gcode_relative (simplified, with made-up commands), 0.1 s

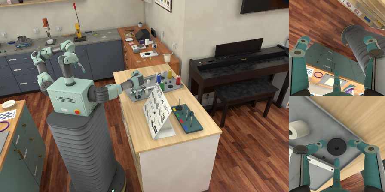R 612 -284 30, -1 0 -100, -70 72 1, 66, tips 0 -41 146, 36 20 146, -36 21 147. L 404 206 377, 0 0 -100, 0 -100 0, 142, tips 0 82 147, 71 -41 147, -71 -41 147. Base. Camera -1038 -856 1232, 78 24 -57, 25 -97 -5

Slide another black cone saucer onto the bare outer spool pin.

T1 G91 G1 X-0.1 Y0.3 Z-1.7 A0.0 B0.0 C0.0 S58.7
T1 M100 (thumb) 0.0 2.1 0.1
T1 M100 (index) -2.0 -1.2 0.1
T1 M100 (middle) 2.4 -1.3 0.1
